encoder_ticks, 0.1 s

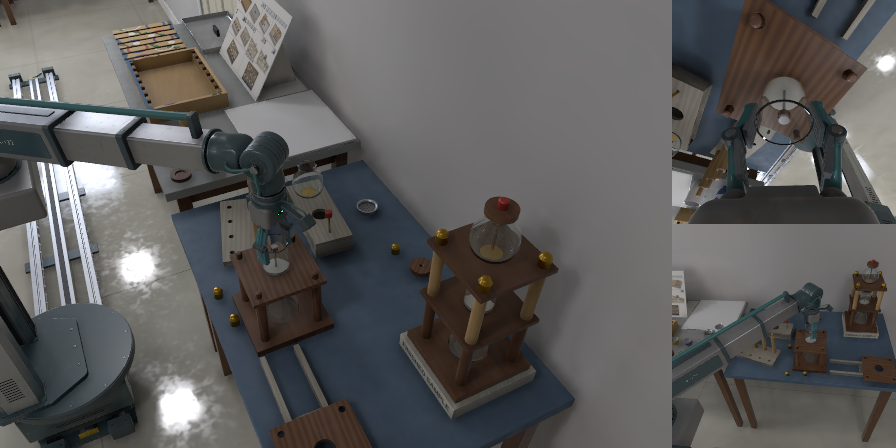R joints 47 96 145 149 0 -96 15, 561 -547 210, 0 0 -100, -89 -46 0, 57. Torso joints 587. Camera 297 -1339 1011, 34 66 -67, 89 -46 -1
2582,3141,145,149,2049,952,2223,57,587

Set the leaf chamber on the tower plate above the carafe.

2582,3140,145,149,2048,952,2224,78,587
